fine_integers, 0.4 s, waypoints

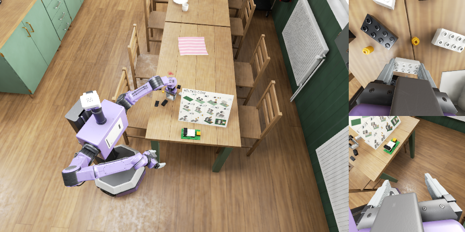R 505 -70 1091, 31 57 -76, 88 -48 0, 94. L 281 643 769, 0 0 -100, 100 -5 0, 62. Base. Camera 772 -557 2431, -19 51 -84, 91 40 4
50541,-7039,109110,-22861,-13563,-8362,9400,28149,64271,76937,22778,21615,35,6229,0,0,0

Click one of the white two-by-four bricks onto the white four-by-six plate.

50558,-7049,109125,-22862,-13566,-8367,9400,29252,59173,82010,24171,20152,2,5238,7,0,4
